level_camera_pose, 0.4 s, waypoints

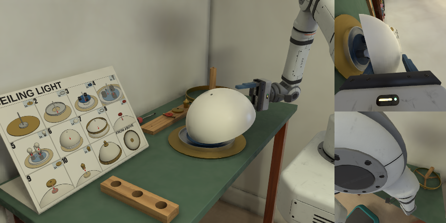R 251 354 1026, -93 -2 -37, 1 -100 1, 67. Base. Camera 497, 0 37 93, 100 1 0
R563588506407498463501400501067 B500500500

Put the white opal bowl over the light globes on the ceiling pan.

R565594507407500463500400500071
